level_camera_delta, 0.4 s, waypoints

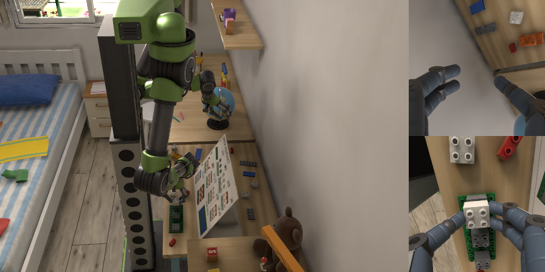R -107 1249 1149, 4 100 1, 100 -4 6, 25, tips 0 -21 144, 12 21 146, -12 21 146. L 122 1029 1520, 61 79 -4, -66 55 52, 44, tips 0 31 146, 12 -29 146, -12 -30 146. Base. Camera 1305, 1 61 80, 100 -2 0

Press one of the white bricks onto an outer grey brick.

R501506500500501501485t500522492i500479492m500479492 L500500500500500500501t500500500i500500500m500501500
